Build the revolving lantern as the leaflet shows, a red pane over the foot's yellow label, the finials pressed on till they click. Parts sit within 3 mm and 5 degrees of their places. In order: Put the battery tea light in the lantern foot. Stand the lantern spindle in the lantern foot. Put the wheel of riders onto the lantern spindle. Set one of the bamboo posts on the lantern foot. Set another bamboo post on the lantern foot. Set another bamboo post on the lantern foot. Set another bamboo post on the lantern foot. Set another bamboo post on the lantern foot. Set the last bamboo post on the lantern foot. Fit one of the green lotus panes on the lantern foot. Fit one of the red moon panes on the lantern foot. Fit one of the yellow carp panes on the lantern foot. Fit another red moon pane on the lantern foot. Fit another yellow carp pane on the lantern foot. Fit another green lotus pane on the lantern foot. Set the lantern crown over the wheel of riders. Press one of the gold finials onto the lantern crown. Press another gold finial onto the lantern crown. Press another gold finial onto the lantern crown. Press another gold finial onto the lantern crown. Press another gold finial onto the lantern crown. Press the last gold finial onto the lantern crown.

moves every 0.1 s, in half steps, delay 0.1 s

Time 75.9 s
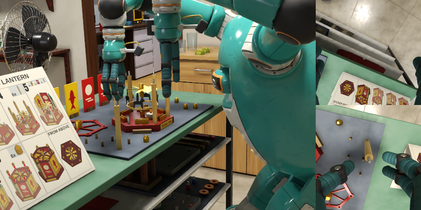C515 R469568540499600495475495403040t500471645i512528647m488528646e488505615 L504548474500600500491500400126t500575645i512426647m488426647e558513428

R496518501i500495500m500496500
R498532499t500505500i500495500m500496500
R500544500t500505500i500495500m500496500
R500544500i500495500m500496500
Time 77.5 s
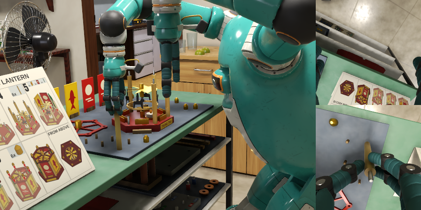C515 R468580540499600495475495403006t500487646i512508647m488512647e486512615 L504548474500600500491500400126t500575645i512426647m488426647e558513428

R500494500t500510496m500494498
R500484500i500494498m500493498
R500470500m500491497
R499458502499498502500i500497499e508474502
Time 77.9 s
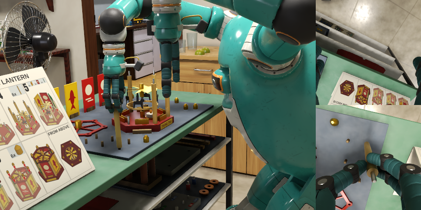C515 R468578540499600495475495403002t500490645i512505645m488513646e486511615 L504548474500600500491500400126t500575645i512426647m488426647e558513428

R502450509500490500500t500508497e510468509
R503450520500480500500
R503450540500472500500
R504452559500466500500
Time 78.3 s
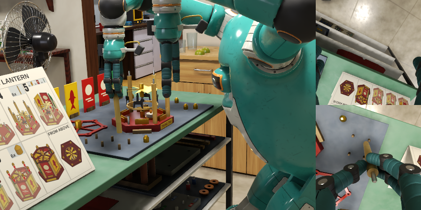C515 R468567543499600494485494401002t500490645i512505646m488513647e488505618 L504548474500600500491500400126t500575645i512426647m488426647e558512428

R506464573498464499500
R508480581499464498500
R509496584501464498500e511504578
R509508584501464498500e515508579
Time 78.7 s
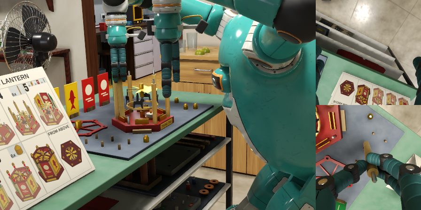C515 R470560560501600493512493401002t500490645i512505646m488513647e489504633 L504548474500600500491500400126t500575645i512426647m488426647e558512428

R510514580501466498500m500490496e516514575
R509514571500468500500e517514565
R506514554500476500500e514510546
R505514535501484498500
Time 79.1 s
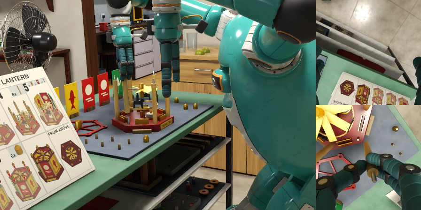C515 R472563577502600493536493407002t500490645i512505646m488513646e493506650 L504548474500600500491500400126t500575645i512426647m488426647e558512428

R503510520501490498500
R501504511500494500500
hold
R499500502
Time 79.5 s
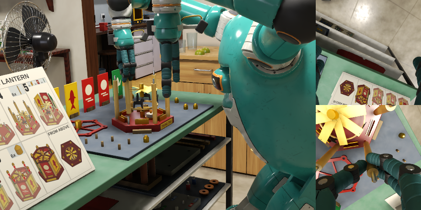C515 R473565581503600493543493410002t500490645i512505646m488513646e494508655 L504548474500600500491500400126t500575645i512426647m488426647e558513428

hold
hold
R498506499
R496510499i500499500
R498514499
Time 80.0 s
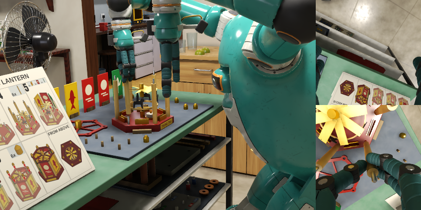C515 R472566581503600494542493410002t500490645i512505646m488513646e494508655 L504548474500600500491500400126t500575645i512426647m488426647e558513428

R499516502
R501520502
R501522502
R501524502
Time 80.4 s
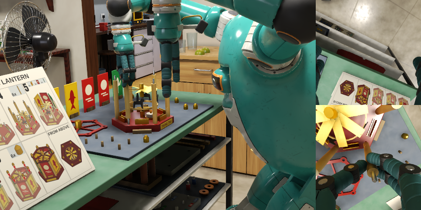C515 R472570581503600494542493410002t500490645i512506646m488513646e494510655 L504548474500600500491500400126t500575645i512426647m488426647e558513428

R501526502
R501520502
R499512502
R500506500
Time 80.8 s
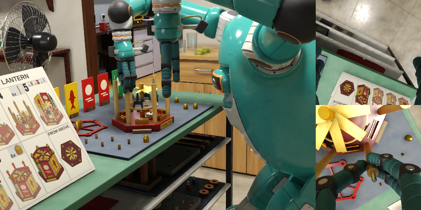C515 R473574581503600494542493410002t500490645i512506646m488513646e493512656 L504548474500600500491500400126t500575645i512426647m488426647e558513428

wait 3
R500502500t500504498i500499500m500495498
Rt500499500i500500501m500499500
R500500500t500498500i500502500m500501500
Rt500497500i500503500m500503500
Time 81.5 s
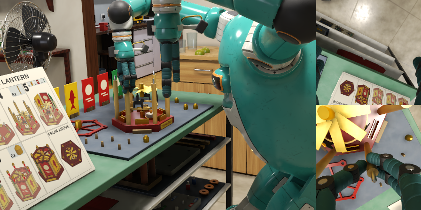C515 R473574581503600493542493410003t500490645i512505646m488513646e493513656 L504548474500600500491500400126t500575645i512426647m488426647e558513428

R500496500t500497500i500505500m500504500
R500492500t500492500i500513500m500508500
R500484500t500489500i500516500m500511500
R500474500m500506500
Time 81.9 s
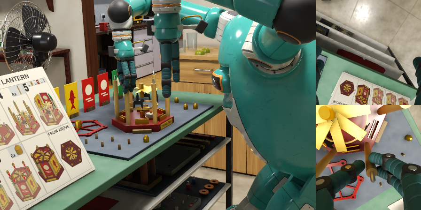C515 R473573581503600493542493410012t500485645i512510646m488517647e493512656 L504548474500600500491500400126t500575645i512426647m488426647e558513428

R500460500i500507501m500502500
R499450502e509470496
R499448510500496500500
R497450524500492500500
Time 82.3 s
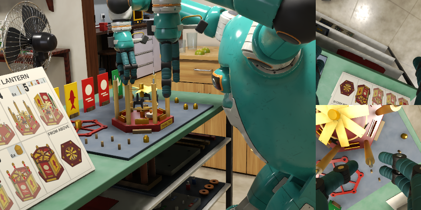C515 R472565582503600493542493410030t500476645i512523647m488523647e494508656 L504548474500600500491500400126t500575645i512426647m488426647e558513428

R490454551500488500500
R485458575500486500500
R482470591501486498500
R481484596501486498500e540504557
